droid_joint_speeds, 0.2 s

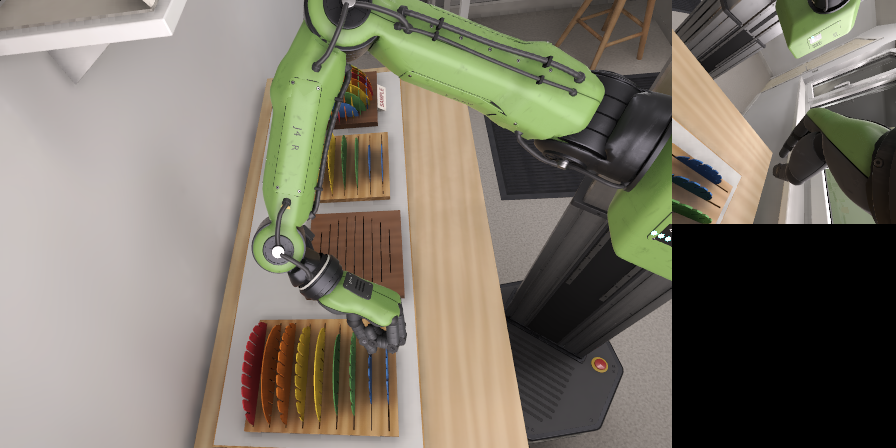R joints -31 125 105 57 24, 428 -263 239, 37 35 -86, -53 84 12, 4, tips 15 33 125, 16 61 125, 6 44 75, -10 40 66. Torso joints 729. Base. Camera 543 -149 843, -35 -42 -84, -59 79 -15

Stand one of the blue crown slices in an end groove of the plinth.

[0.00, 0.00, 0.00, 0.00, 0.00, 0.95, 0.000, 0.000, 0.000, 0.000, 0.000, 0.000, 0.000, 0.000, 0.000, 0.000, 0.000, 0.000, -0.098, 0.000, 0.000, 0.00]
